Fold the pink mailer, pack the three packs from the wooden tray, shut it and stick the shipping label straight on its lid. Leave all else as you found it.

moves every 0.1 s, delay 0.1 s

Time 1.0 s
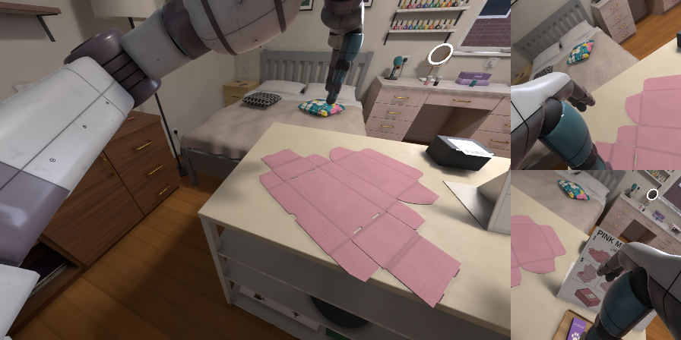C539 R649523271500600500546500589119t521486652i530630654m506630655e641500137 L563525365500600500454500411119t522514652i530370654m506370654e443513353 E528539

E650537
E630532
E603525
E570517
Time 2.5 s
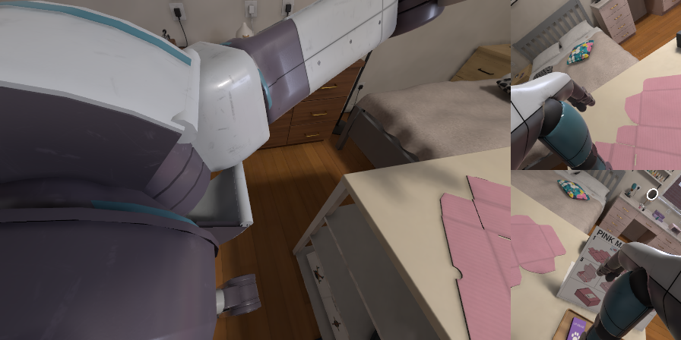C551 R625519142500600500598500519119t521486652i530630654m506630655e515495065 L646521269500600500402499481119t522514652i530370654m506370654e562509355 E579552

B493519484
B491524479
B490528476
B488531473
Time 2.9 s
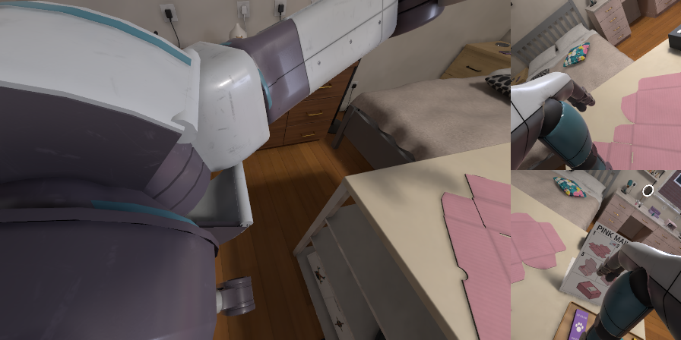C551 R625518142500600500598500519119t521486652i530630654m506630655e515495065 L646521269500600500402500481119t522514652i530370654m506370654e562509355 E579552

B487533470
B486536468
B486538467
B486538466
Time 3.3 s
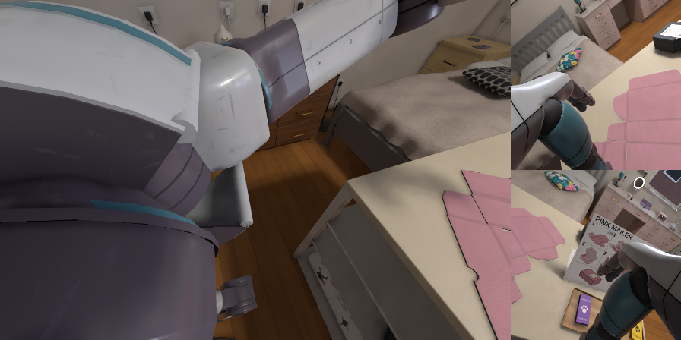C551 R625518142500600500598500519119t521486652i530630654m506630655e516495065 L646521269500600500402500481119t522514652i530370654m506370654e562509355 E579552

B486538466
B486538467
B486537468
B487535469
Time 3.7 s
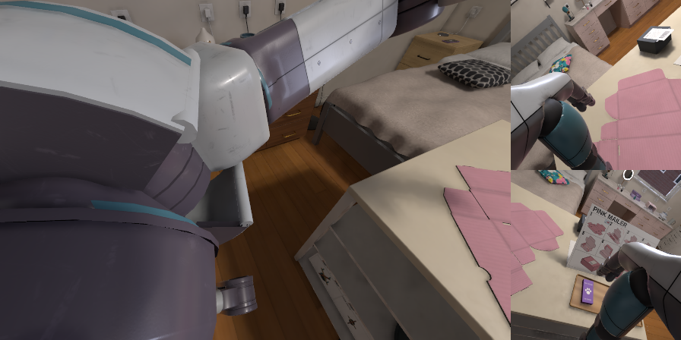C551 R625518142500600500598500519119t521486652i530630654m506630655e516496065 L646521269500600500402499481119t522514652i530370654m506370654e562509355 E579552

B488533471
B489530474
B490525477
B492521481
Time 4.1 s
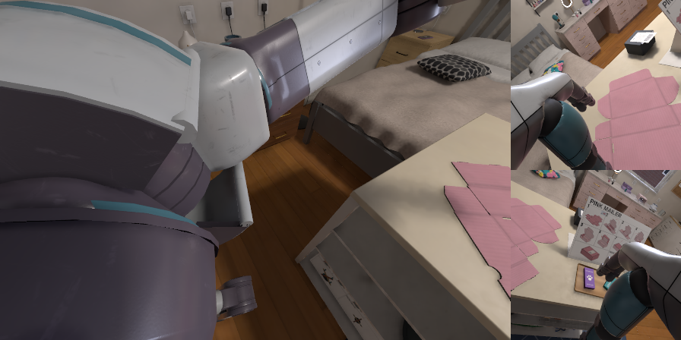C552 R625518142501600500598499519119t521486652i530630654m506630655e516496065 L646521269500600500402500481119t522514652i530370654m506370654e562509355 E579552

B493517485
B495512490
B497507494
hold
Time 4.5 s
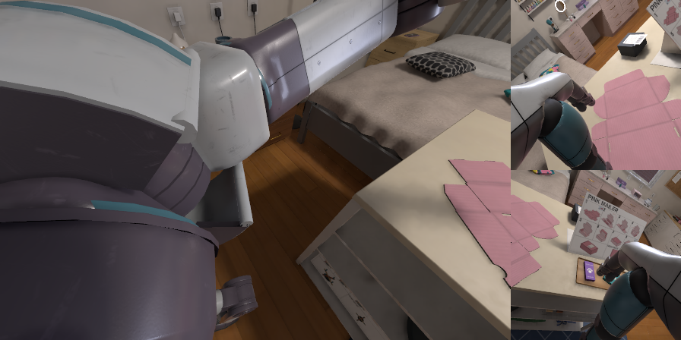C552 R625518142501600500598499519119t521486652i530630654m506630655e516496065 L646521269500600500402500481119t522514652i530370654m506370654e562509354 E579552

hold
hold
hold
hold
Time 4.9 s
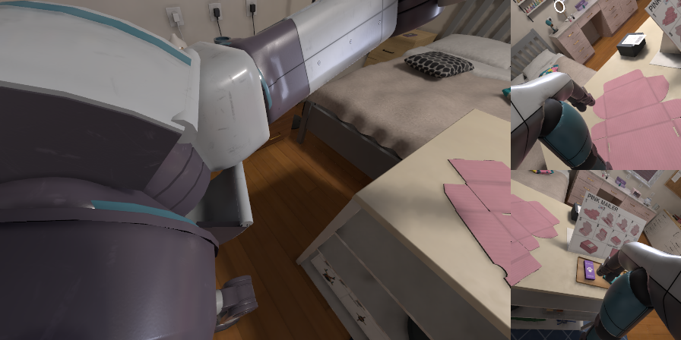C551 R625518142500600500598500519119t521486652i530630654m506630655e515495065 L646521269500600500402500481119t522514652i530370654m506370654e562509355 E579552

hold
E489497
E467492
E435484
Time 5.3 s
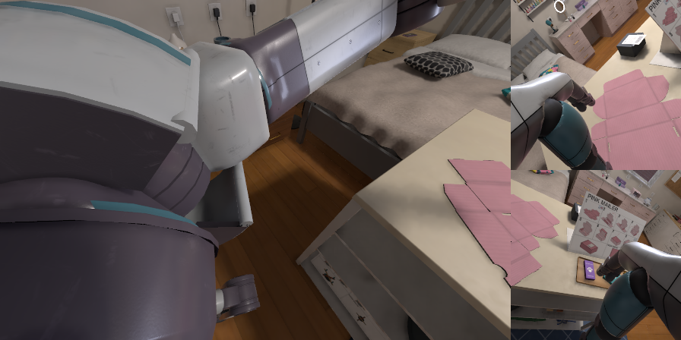C551 R626518143500600500598500520119t521486652i530630654m506630655e517495065 L646521270500600500402500480119t522514652i530370654m506370654e561509355 E579551

E402476
E374468
E354463
E343460
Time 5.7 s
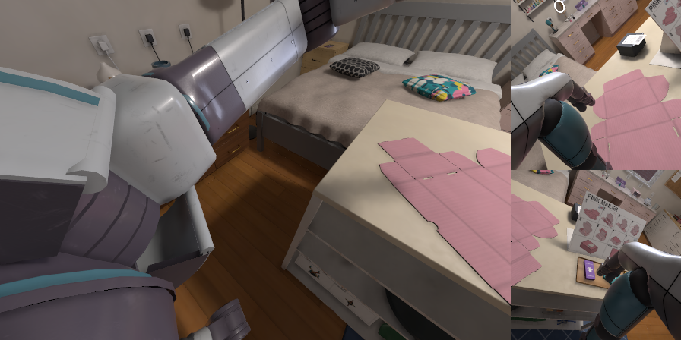C548 R645520179500600500589500545119t521486652i530630654m506630655e561497075 L630522306500600500411500454119t522514652i530370654m506370654e526510366 E563548

E343461
E353464
E374469
E402476
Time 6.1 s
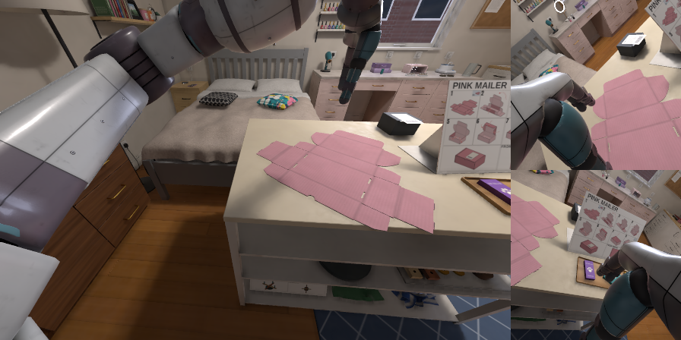C537 R643523287500600500536500593119t521486652i530630654m506630655e651500153 L547526371500600500464500407119t522514652i530370654m506370654e430514346 E522537

E437484
hold
hold
hold
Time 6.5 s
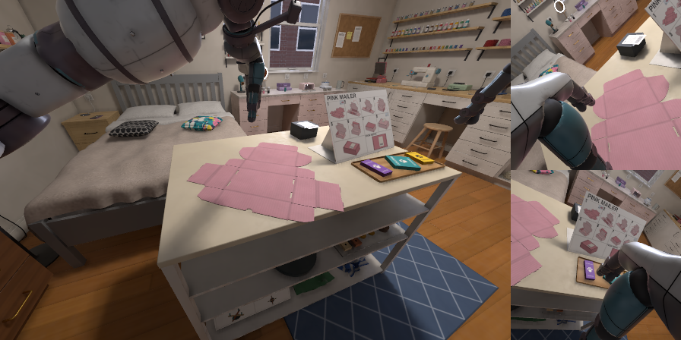C532 R616525330500600500502500600119t521486652i530630654m506630655e668502207 L497528378500600500498500400119t522514652i530370654m506370654e395515314 E502532

hold
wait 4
R501501500
R502503500500501501500
R504505499500502502500
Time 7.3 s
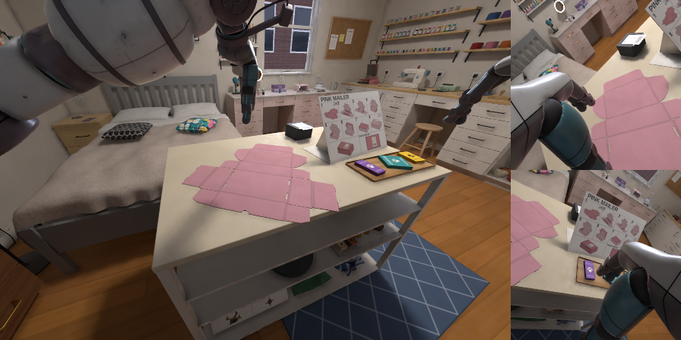C532 R614525332500600500501500600119t521486652i530630654m506630655e668502209 L495528377500600500499500400119t522514652i530370654m506370654e394515312 E501532

R506507499499503502500
R507508499499503503500e503510498
R507509499499503504500e503511497
R507512499499504504500
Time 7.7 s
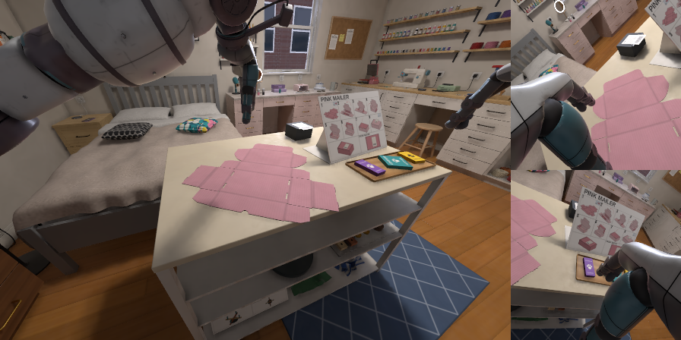C532 R616528332497600500505501600119t521486652i530630654m506630655e669506209 L495528377500600500499500400119t522514652i530370654m506370654e394515312 E501532

R507514499499505504500
R507516499499505505500e505522500
R507518500498505506500
R506519501498505506500
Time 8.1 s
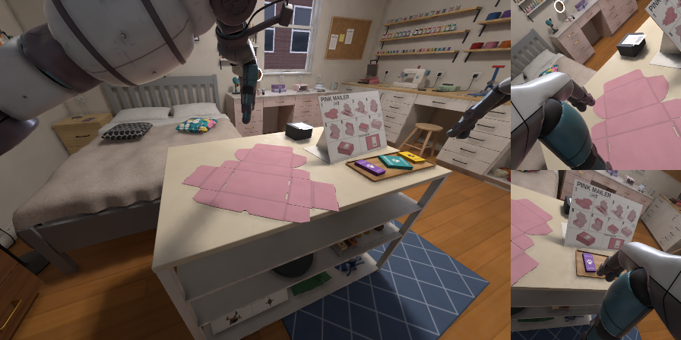C532 R619534331490599499511502599119t521486652i530630654m506630655e672515208 L495528377500600500499500400119t522514652i530370654m506370654e394515312 E501532

R504522502498505506500e504527504
R501523503498505506500e503526505
R498524504497505506500e502526509
R495526505497505507500e503529511
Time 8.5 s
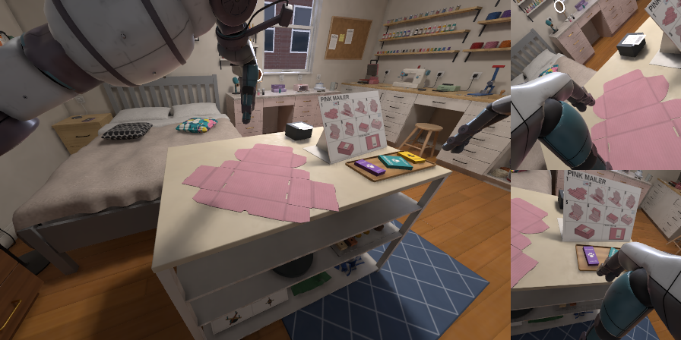C532 R620542332480598497518507598119t521486652i530630654m506630655e673527210 L495528377500600500499500400119t522514652i530370654m506370654e394515312 E501532

R492527507496505507500e502533514
R487526509497505508500e499535519
R482529511496504507500e498537523
R479527512496503506500e496536526
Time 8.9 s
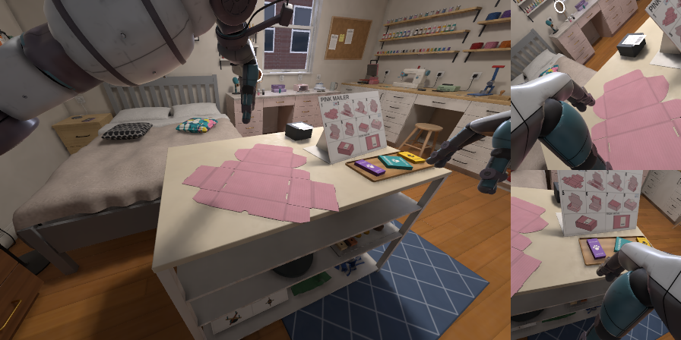C532 R616553335469595494524514596119t521486652i530630654m506630655e674540216 L495528377500600500499500400119t522514652i530370654m506370654e394515312 E501532

R474523514497502506500e494532528
R469524515496502506500e493530529
R465522515496501505500e490527535
R461519516496501504500e488526538
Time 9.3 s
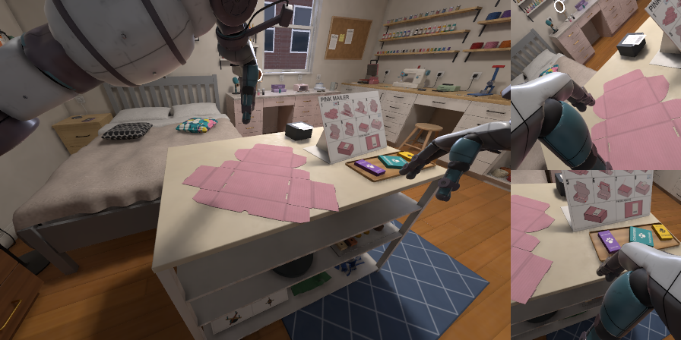C532 R605564340460591490526522594119t521486652i530630654m506630655e671554227 L495528377500600500499500400119t522514652i530370654m506370654e394515313 E501532

R456516517497500504500e486524540
R453514517497500503500e484520542
R450512515497499502500e482516543
R447508514497499501500e480511545
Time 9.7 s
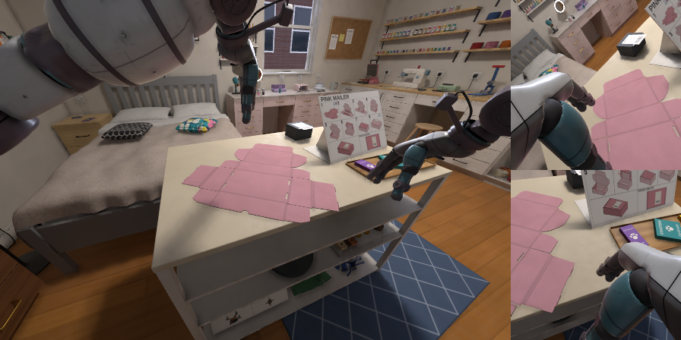C532 R586570347455588485525528593119t521486652i530630654m506630655e665564244 L495528377500600499499500400119t522514652i530370654m506370654e394515312 E501532

R445506513498498499500e478507546
R444503511499498498500e476503546
R443501509499498498500e474499546
R443499507500498497500e473495545
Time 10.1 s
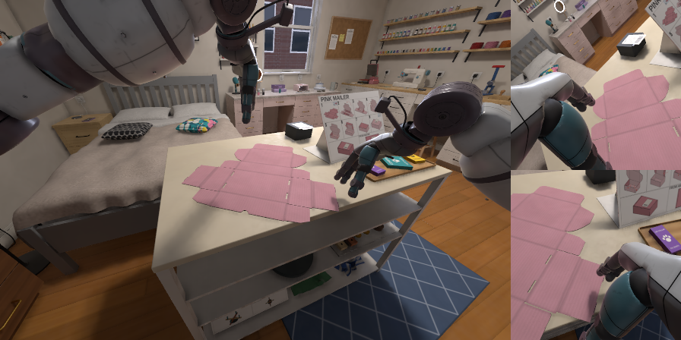C532 R564573352456588481523531592119t521486652i530630654m506630655e656567264 L495528377500600500499500400119t522514652i530370654m506370654e394515312 E501532

R444498506500498496500e471491545
R445496504501498495500e470488543
R447496501502498494500e469485541
R449495499503498494500e469481538
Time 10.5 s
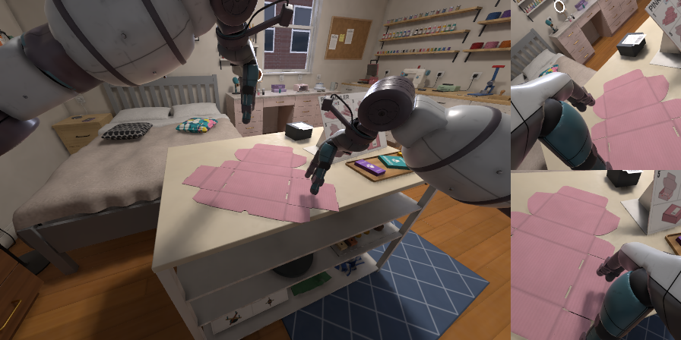C532 R540573354462590479522530593119t521486652i530630654m506630655e643564283 L495528377500600499499499400119t522514652i530370654m506370654e394515312 E501532

R451494498503498494500e468478536
R454494497504499493500e468476533
R457495496504499493500e469475530
R460495495505499493500e469474527
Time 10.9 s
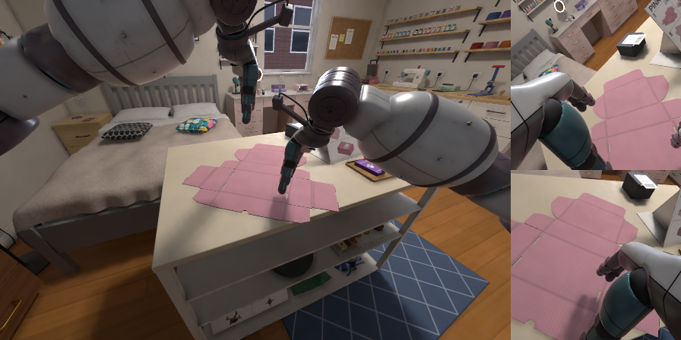C532 R519571353472594483523524594119t521486652i530630654m506630655e630555298 L495528377500600499499499400119t522514652i530370654m506370654e394515312 E501532

R464495495505499492500e469473525
R467494495506499492500e470473522
R470495495506500493500e471473519
R473495495506500494500e475473515
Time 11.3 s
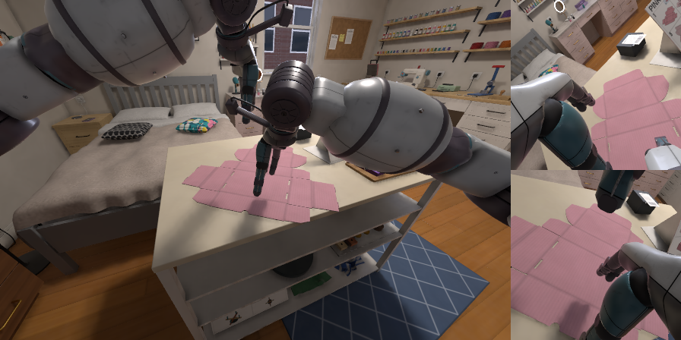C532 R504569352483598489523514596119t521486652i530630654m506630655e617544309 L495528377500600499499499400119t522514652i530370654m506370654e394515312 E501532

R476496494506500494500e475475513
R479496495506500494500e477476511
R482497496506500494500e479477509
R485497496505500495500e480479507
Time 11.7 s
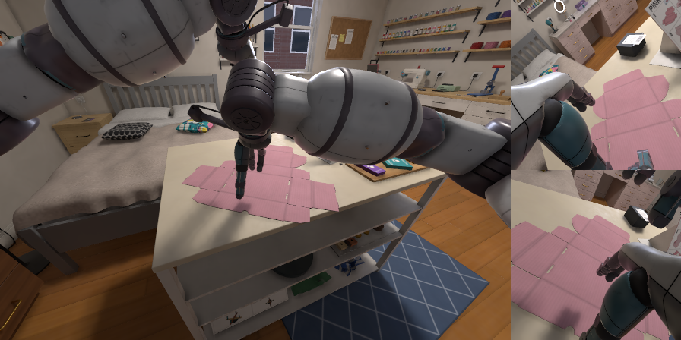C532 R495567350491600497524505597119t521486652i530630654m506630655e606533315 L495528377500600500499500400119t522514652i530370654m506370654e394515312 E501532

R487498496505500495500e483482506
R488498497504500496500e485484505
R490498498504500497500e486487504
R492498498503500497500e489489503
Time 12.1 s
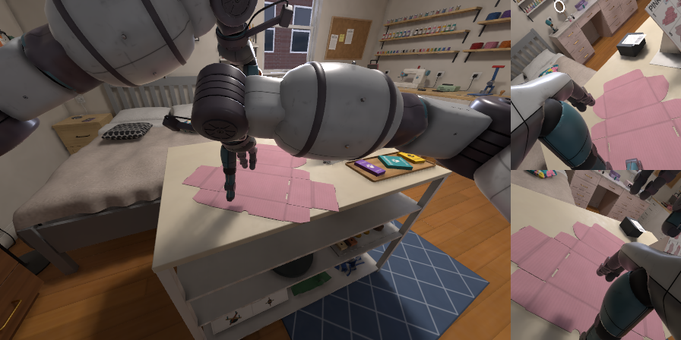C532 R489566348499600506524495597119t521486652i530630654m506630655e598525318 L495528377500600499499499400119t522514652i530370654m506370654e394516313 E501532

R495499498503500498500e490492502
R496499499502500499500e493493501
R498500500501500499500
hold
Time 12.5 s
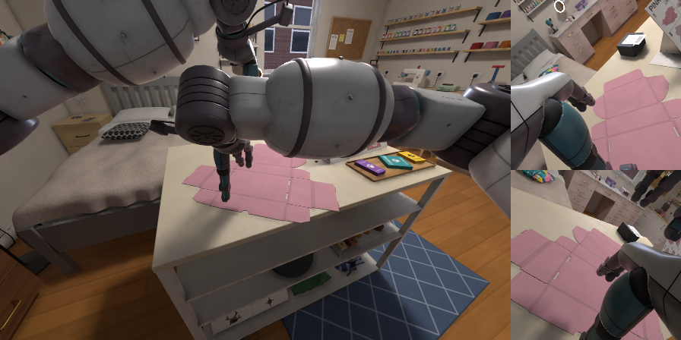C532 R486566348502599510524490596119t521486652i530630654m506630655e594521319 L495528377500600500499500400119t522514652i530370654m506370654e394515313 E501532

R500500500
hold
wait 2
Ri498500500m500484500
Ri495500500m500452488
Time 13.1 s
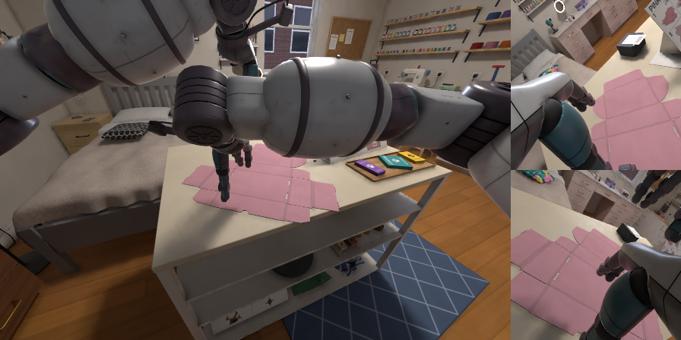C532 R486565348503599510524490596119t521486652i530630654m506630655e594521319 L495528377500600500499500400119t522514652i530370654m506370654e394515312 E501532

Ri493500499m502431459
Ri494500499m503444442
Rm503472452
hold
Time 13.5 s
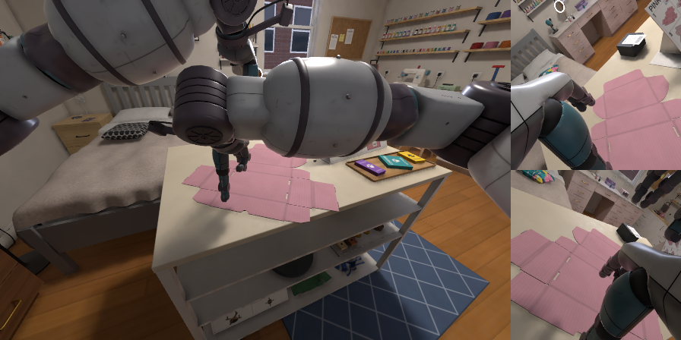C532 R486565348503599510524490596086t521486652i523629653m508557607e594521319 L495528377500600500499500400119t522514652i530370654m506370654e394515312 E501532

hold
hold
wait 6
R498504500t500502501i499490502e498497500 L496508503500508501500t500498501i500502501m500502500
R496508501t500505501i499487502e498494500 L493516505499516501500t500495501i500506501m500506500
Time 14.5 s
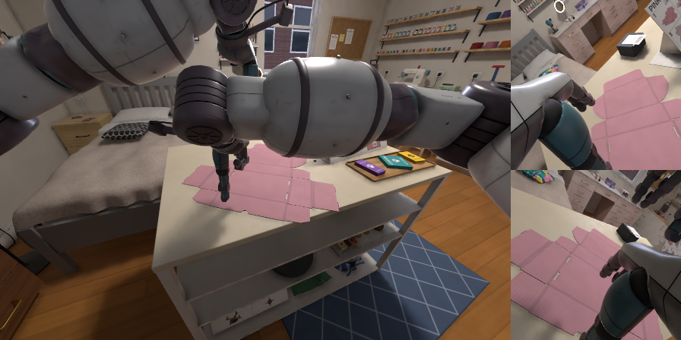C532 R486565348503599510524490596085t521486652i522629653m509554593e594521319 L495528377500600500499500400119t522514652i530370654m506370654e394515312 E501532

R494510502t500509501i500485501e496492500 L490520507499519501500t500491501i500509501m500509500
R495510502t500511501i500488500e494492500 L489519507499519500500t500490501i500510500m500511500
R495509501t500512501i500489500e495491500 L490519507499519500500t500489500i500509500m500511500
R496509501i500490497e494492500 L491519506498519501500t500489500i500510500m500511500
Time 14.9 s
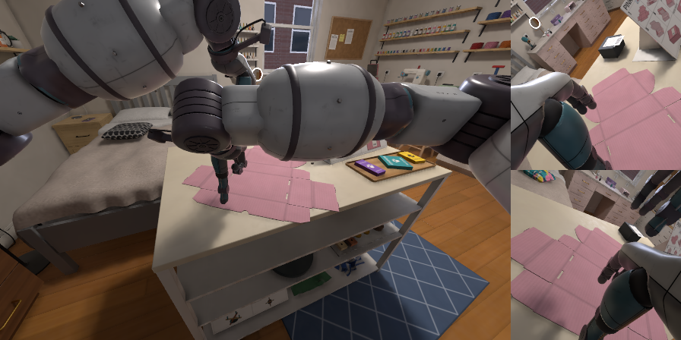C532 R484569348503599510524490596069t522494654i522612654m509554593e592518319 L491535380498600499474498403105t522505653i530380655m506379654e388522310 E501532

R495509501t500504498i501489491e494492500 L491519507499519501500t499489500i500510500m500511500
R495509501t500506499i502490486e496493500 L490519508499519501500t499489500i500511500m500511500
R495508501t500508500i503491484e495494500 L490518507499518501500t500489500i500511500m500511500
R496510501t500509499i501497492 L491520506498518501500t500490500i500511500m500511500
